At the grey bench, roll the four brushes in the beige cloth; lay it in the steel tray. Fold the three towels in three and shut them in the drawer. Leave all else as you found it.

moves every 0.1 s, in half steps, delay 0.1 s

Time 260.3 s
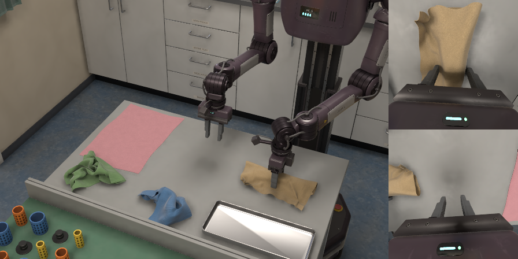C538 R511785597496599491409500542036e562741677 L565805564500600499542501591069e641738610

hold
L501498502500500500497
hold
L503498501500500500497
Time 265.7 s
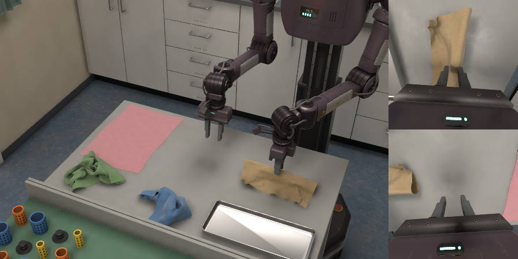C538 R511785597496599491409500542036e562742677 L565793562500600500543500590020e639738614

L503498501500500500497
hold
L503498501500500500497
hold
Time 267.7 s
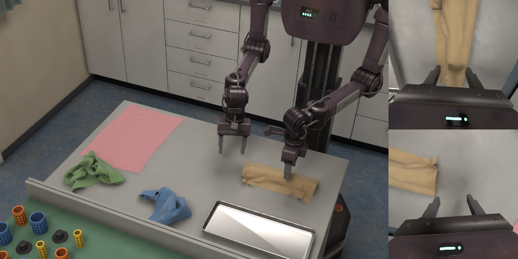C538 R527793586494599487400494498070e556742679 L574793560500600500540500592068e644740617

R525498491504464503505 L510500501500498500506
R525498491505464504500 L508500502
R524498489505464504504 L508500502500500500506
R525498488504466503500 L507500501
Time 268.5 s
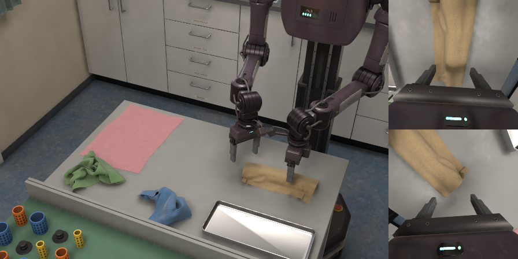C538 R537793581496600491415492449084e554742672 L577793561500600500539500592085e646740619

R532500487508466498505 L508502502502498499504
R532502487508466498500 L508502502502500499500
R533504486507466496505 L508502502504500500505
R533504486507464496500 L507502505
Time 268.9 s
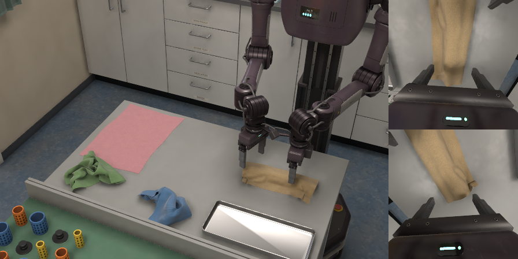C538 R545794577500600497434498425099e557741666 L579794561501600502539498592099e646741619

R533502486508464498504 L507504505502498499505
R533504486508466498500 L509504504502498499500
R533504486506466499500 L509504504503500498500
R523502492504476500500 L505502504502500499500
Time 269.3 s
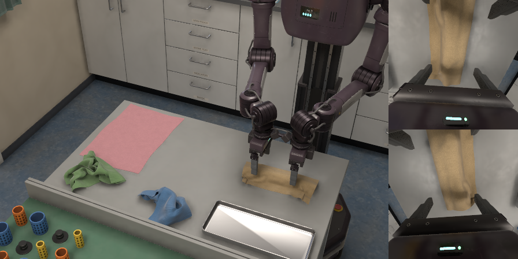C538 R552795573502600503456504410103e558740658 L581795561502600504538495593104e646741620

R508500498502492499500
hold
hold
hold
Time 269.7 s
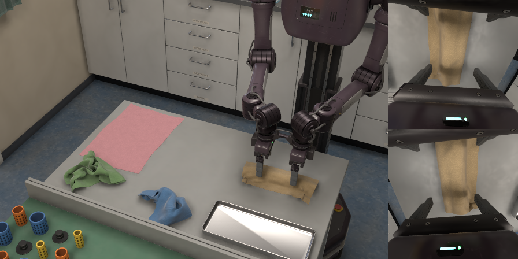C538 R554795572502600505463505407103e559739656 L581795562502600505537495593104e646741620

hold
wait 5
Re497502506
hold
R500500504500500500503e497502506 L501498502500500500503
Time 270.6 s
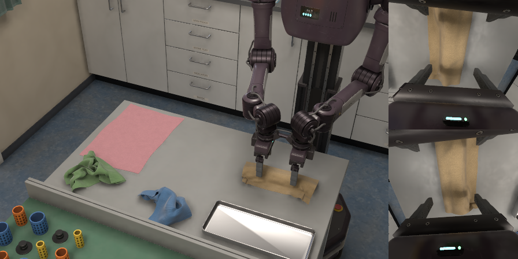C538 R554795572502600505463505407103e559740657 L581795561502600505537495593104e646741620

R498510501507500496500e499498489 L500508500507500496500
R497520499517502493500e502492467 L498518497516502491500
R498514497515502494500e501492470 L496514497515502494500
R501504497e500496491
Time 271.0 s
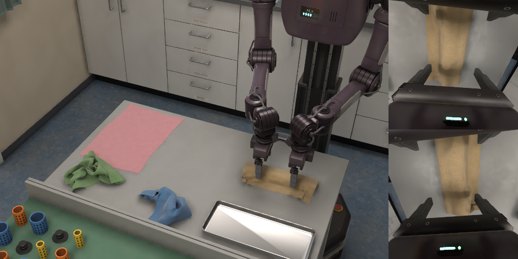C538 R553797572505599511462512408106e559739655 L581797561505599511538488592107e642740618

Re497500504 L502500503
hold
R500502504500500500500 L502500503500500500500
R500510500505500497500 L500508500505502497500
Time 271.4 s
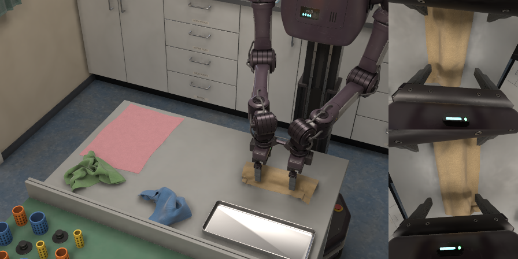C538 R553798572506599513462515409106e559739654 L580798561506599513538485591107e641739618

R500514500509502495500 L499514498509502495500
R500514500 L500516500
R502512503 L501512502
R503508505 L504508507
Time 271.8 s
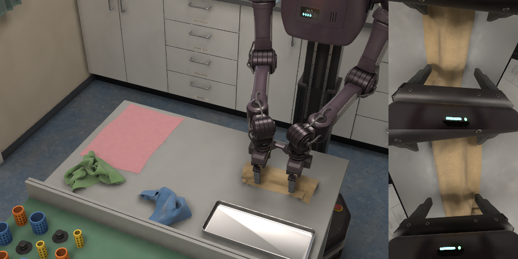C538 R553801572509598518462520410106e559738652 L580801560508598518538481590107e639738615

R503506505 L504506507
hold
hold
hold
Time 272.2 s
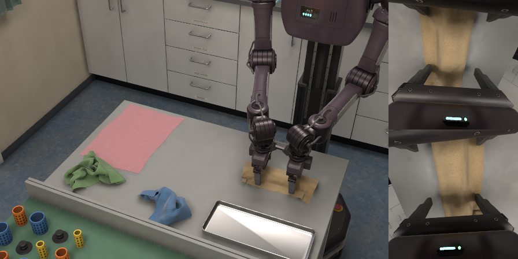C538 R554803572508598517462519410106e558738652 L581803561508598517538481590107e639739616

hold
hold
R502500503 L500500504
hold
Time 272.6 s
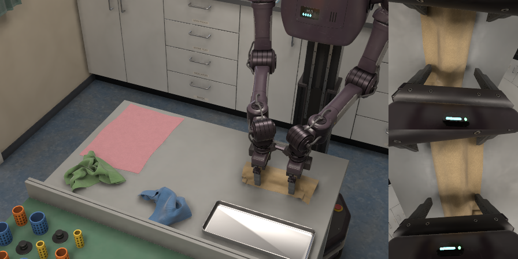C538 R553803572508598517462519410106e558738652 L581803561508598517538481590107e639739616

R500502504
L503500501
R501502502
R501502502 L501502502
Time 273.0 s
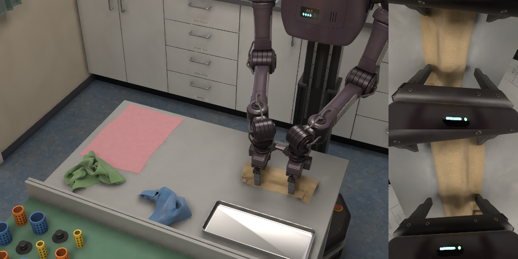C538 R553803572508598517462519410106e558738652 L581803561508598517538481590107e639739616

R502502503
R501504502 L500500500
R498502497 L497500495
R496502493 L496500489
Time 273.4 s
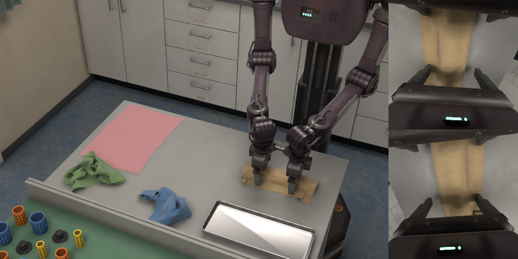C538 R554803572508598517462519410106e558738652 L581803561508598517538481590107e639739615

R494504490 L495502487
R494504490 L494502490
R494504490 L494504490
R494504490 L496504489
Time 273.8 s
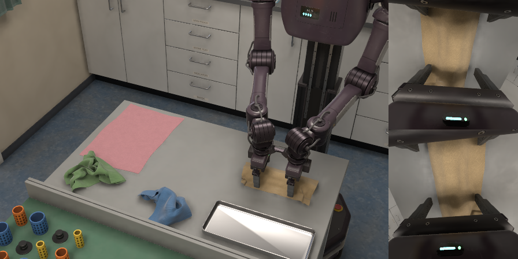C538 R552803570508598517462518409106e557738649 L579803558508598517538481590107e638738613

R494502490 L496504489
R495504491 L496504489
R496504489 L494504490
R497504490 L494504490
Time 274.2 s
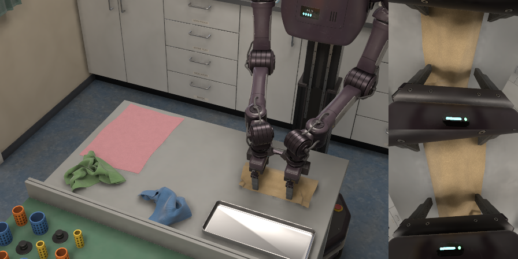C538 R551804567508598516462518409106e556737647 L578803555508598517539482590107e636737610

R495504491 L496504489
R495504491 L498504492
hold
L501504502
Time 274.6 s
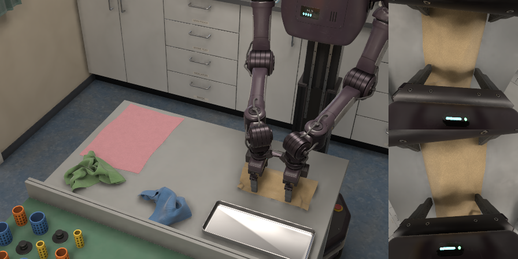C538 R550804564508598516462518409106e555735644 L577803553508598516539482590107e634735607

hold
hold
R501502502 L501504502
R498502497 L500504496
R495502491 L497504490
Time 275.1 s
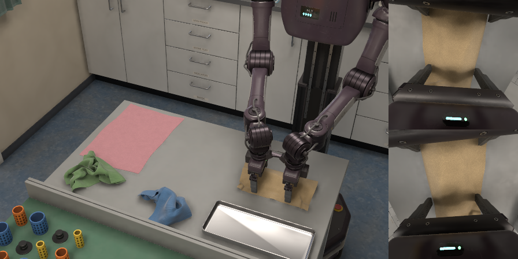C538 R550804564508598516462518409106e555735643 L576803552508598516539482590107e634735607

R494502490 L494504490
R496504489 L494506490
R497504490 L497506490
R495504491 L497506490
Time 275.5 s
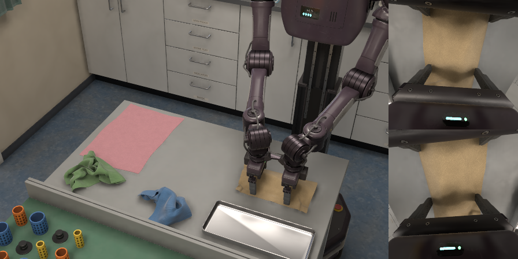C538 R548804561508598517462518410106e554734640 L575804549508598516539482591106e633734604

R495504491 L497504490
R495504491 L498504492
L500506496
hold
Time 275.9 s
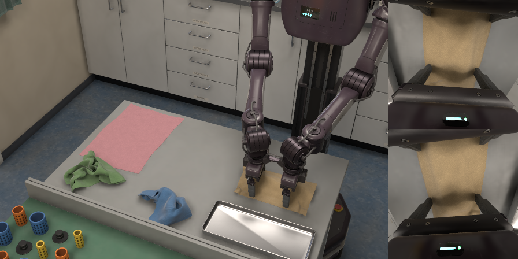C538 R547804559508598517462518409106e553732638 L574803547508598516538482591107e631732601

hold
hold
hold
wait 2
R502502503 L503504505e497492486
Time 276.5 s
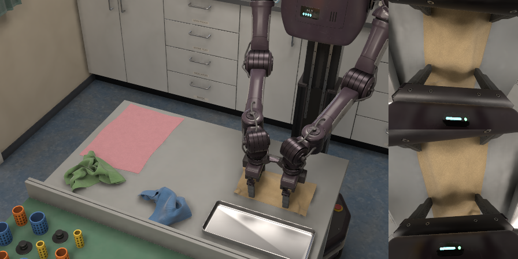C538 R547804559508598516462518410106e553732638 L574804546508598516538482591107e631732601

R504492503500500500500 L503494505502500499500
R504484503 L502484503
R502484503
L502492503500500500500
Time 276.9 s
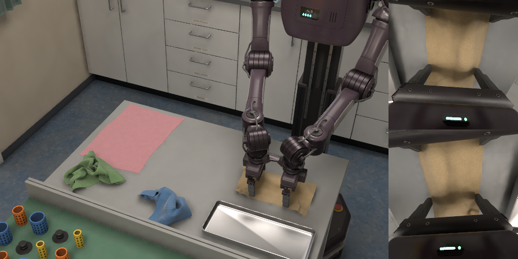C538 R547802558508598516461518409106e553733638 L574802546508598517538482590107e631732601

R502496503500500500497e490492487 L503496505500500500497
R503492501498498501497 L502490503498500501500
R500484500 L501484502
R501486502498500501500 L501486502
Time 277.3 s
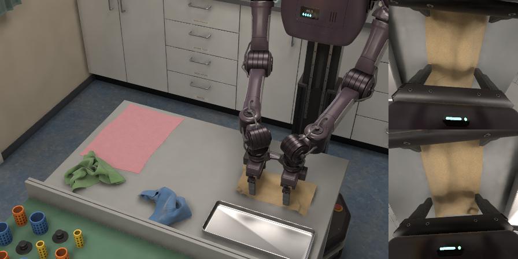C538 R547800559507598516462517409103e553732638 L574800547507598516539482591107e631732602

Le495492487
R502498503500500500496 L501498502500500500496
R501494506497500502500 L505494504497500502500
R504488511493500504494 L507488512493500504494
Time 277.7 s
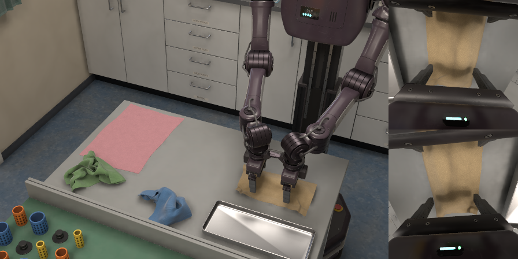C538 R547799559507599515462516409099e553733639 L574799547507599516539483591100e631732601

R510484522490500506500 L512484525489500504500
R516484532487500505497 L516482537485500506497
R515490535487500505500 L517488539488500507500
R513496527490500506500 L514498529491500505497
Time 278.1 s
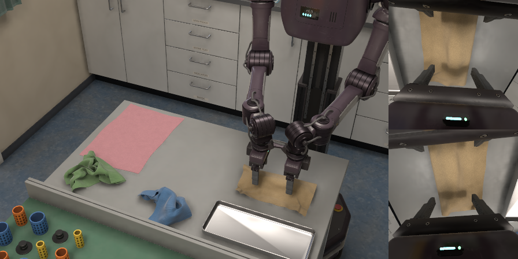C538 R550796564503600506461507408090e555737648 L576796552503600507539493592091e637737609

R508508518493500504500 L511508519493500504500
R505518513495500503500 L508518514495500503500
R506516510 L505516509
R504506507498500501497
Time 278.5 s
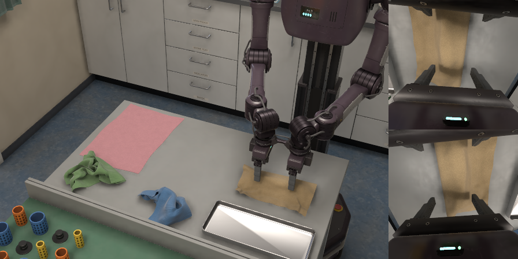C538 R551798567500600501462501408090e554739656 L578798556501600502539498592088e644739614

L502500503
hold
hold
hold
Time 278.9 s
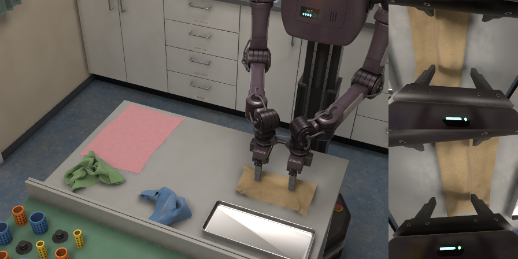C538 R552799568500600501461500408087e554740657 L578799557501600502539498592088e644739615

hold
R500504500 L499504503498500501500
R501510502 L499510503
R501512502 L503512501
R501512502 L500510500
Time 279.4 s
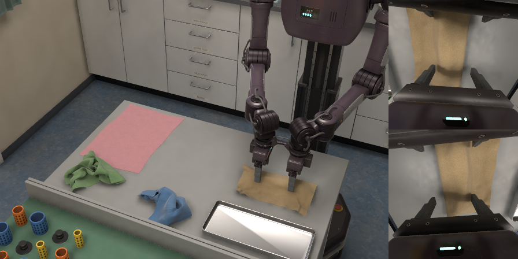C538 R552800568500600501461501408087e554740657 L578800557500600501539499592088e645740614

R500510500499500498500 L501512502498500501500
R498510501 L501512502
R499512503 L501512502
R501512502 L500510500497500499500
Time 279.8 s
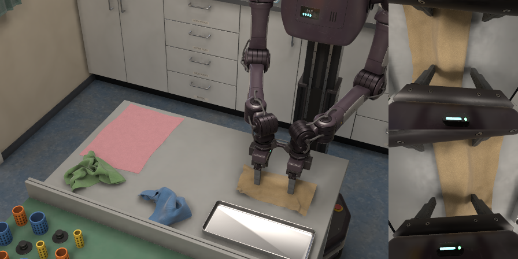C538 R551803568501600501461501408087e553740656 L578803556500600501539500592088e646740613

R501512502 L501510502
R501510502 L501510502
R501506502498502501500 L501506502e499498487
hold
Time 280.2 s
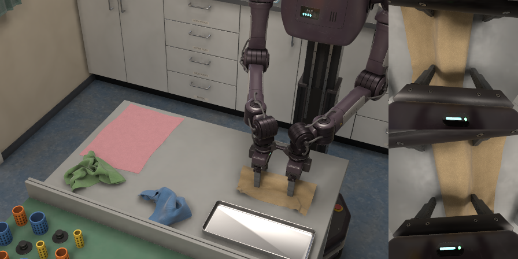C538 R552806568501600500461501408087e552739656 L578806556500600499539500592088e647739612

R501498502500500500500
R501498502 L501500502
hold
hold
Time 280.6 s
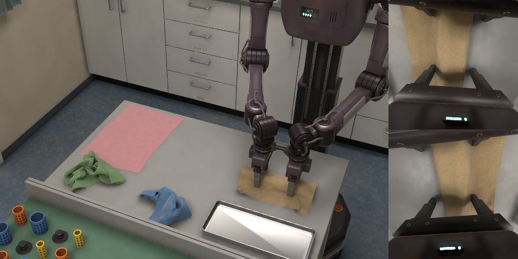C538 R552806568500600500461500408087e552740656 L578806556500600499539500592088e647739611

R501498502500500500495 L501498502500500500495
L500498500
R500500500
hold
R500500500500502500500 L498500501501502502495
R501498502500502500495
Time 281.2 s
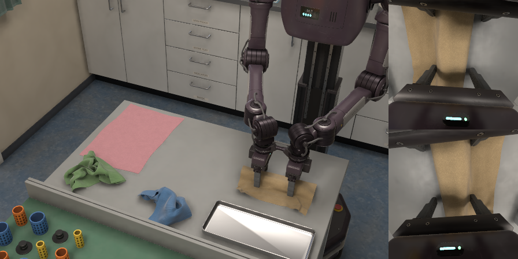C538 R551806567500600500461500408082e552740656 L578806556500600500539500592083e647739611

R501498502 L500498500500500500495
R501500502500500500495 L500498500498500501500
R500500500 L500498500498502501495
R500500500500502500495 L500500500500502500500
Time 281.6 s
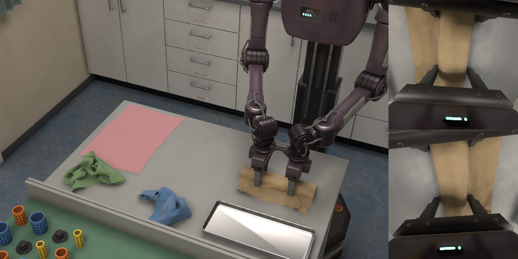C538 R551806567501600500460500408072e552740656 L578806556500600500540500592073e646739611

L500500500500500500495
R499500503500500500495
L501498502500500500495
R499498503498500501495
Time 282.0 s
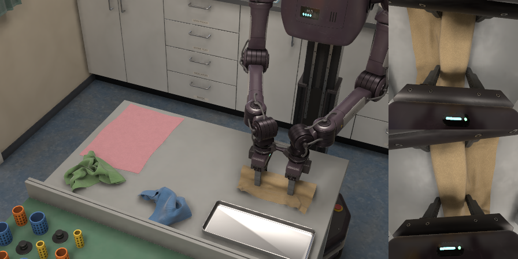C538 R551806567501600500459501409062e552739656 L578806555500600500540501592063e646739610

R501498502 L501498502500500500495
R501498502500500500495
R501498502 L501498502500500500495
R501498502500500500495
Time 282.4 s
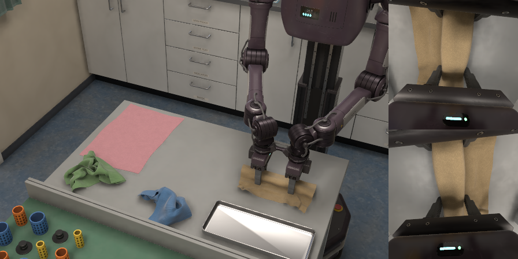C538 R551806567500600500459500409053e552740656 L578806555500600500540500591053e646739610

L501498502500500500495
R501500502500500500495
hold
R502502503501500502495 L502504503500500500495
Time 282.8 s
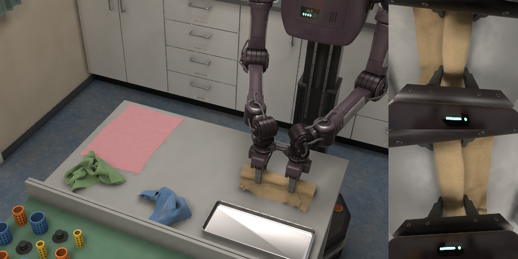C538 R551806567500600500460500409046e552739656 L578805555500600500540500592046e646739610

hold
R501504502502500499495 L501504502
R500500500500500500495 L500500500500500500495
hold
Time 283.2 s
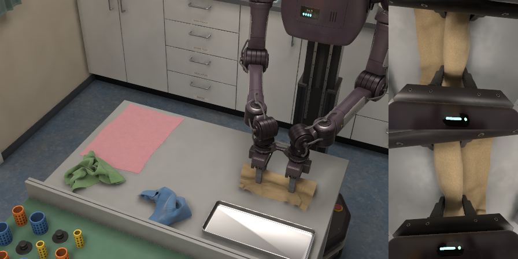C538 R551806567500600500460500408040e552739656 L578806556500600500540500592041e646739610

R500498504500500500496 L502498503500500500497
hold
R501500502500500500495 L501498502500500500495
hold
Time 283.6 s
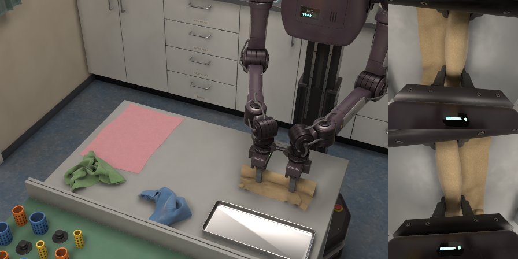C538 R551806567500600500460500408033e552739656 L578806555500600500540500592033e646739610

R501500502500502500495 L501500502500500500495
hold
L502498503500500500495
hold
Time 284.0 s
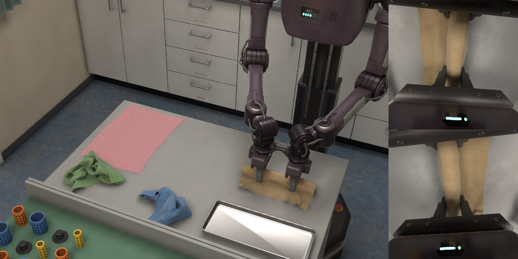C538 R551806567500600501460500409030e552739656 L578806555499600500540500591030e646739610

hold
hold
hold
hold
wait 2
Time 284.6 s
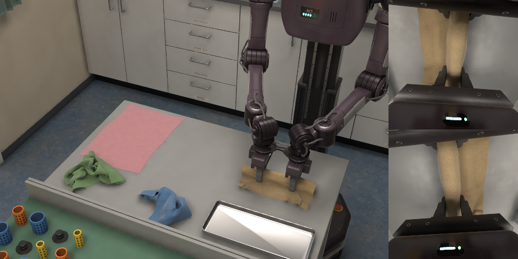C538 R551806567500600501460501409029e552739656 L578806555499600500540501591029e646739610

hold
hold
hold
hold
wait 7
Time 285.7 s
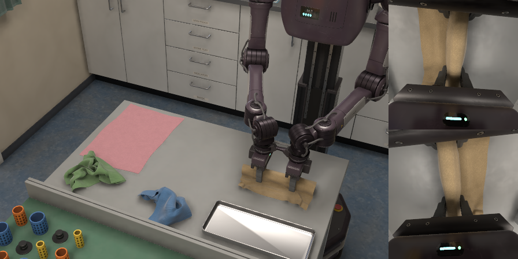C538 R551806567500600501460501409029e552739656 L578806555499600500540501591029e646739610

hold
hold
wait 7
R500490500497502502500 L500488500498500501500
R501480497494502501500 L499478498497502502500
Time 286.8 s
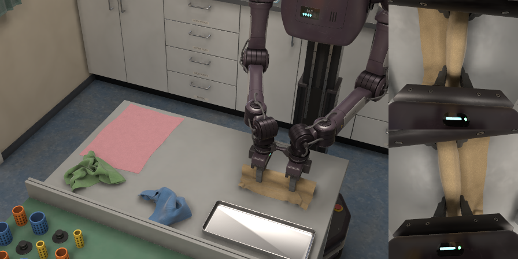C538 R551806567500600500460500409029e552739656 L578806555499600499540501591029e646739610

R500474496492502502500 L499474498497502502500
R500474496493502504505 L499474498497500502500
R500474496493502504500 L499474498497500502500
R500474496492502502500 L500476496495500503500
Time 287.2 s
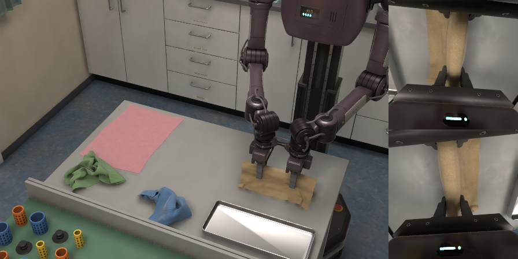C538 R551801566498600496459495409029e551740658 L577800554498600496541505591029e647739611

R499474494494502501500 L500476496495500503500
R499476494495502503500 L500476496495500503500
R499474494495502503500 L499476494494500501500
R499476494495502503500 L497476495494500501500
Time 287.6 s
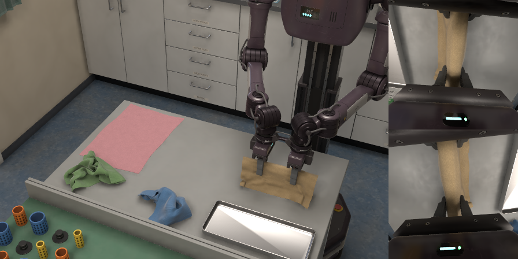C538 R551795565496600491459491409029e551740659 L577795553496600491541510591029e648740612

R498476492492502502500 L499476494495500503500
R498474492492500502500 L499476494495500503500
R500476491495500503500 L499476494497500502500
R500476491495502503500 L498476492497500502500
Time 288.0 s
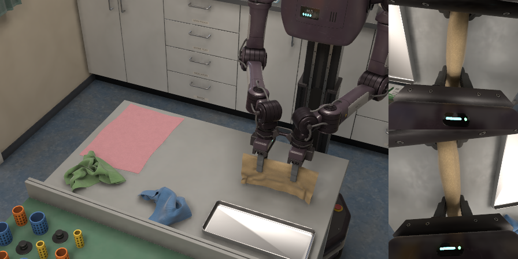C538 R550790563494599487459486410029e550740660 L577790551494599487541514590029e649740612

R498476492494502501500 L498476492495502503500
R498476492494502501500 L496476493495500503500
R497476490495502503500 L498476492495500503500
R497478490495502503500 L498478492495500503505
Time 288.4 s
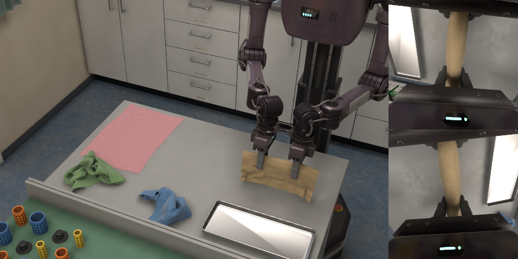C538 R550785561492598483459481411029e549740659 L576785549492598483541518589029e649740612

R499486494 L498486497
L500494500
R500498500497500499500
R501498502
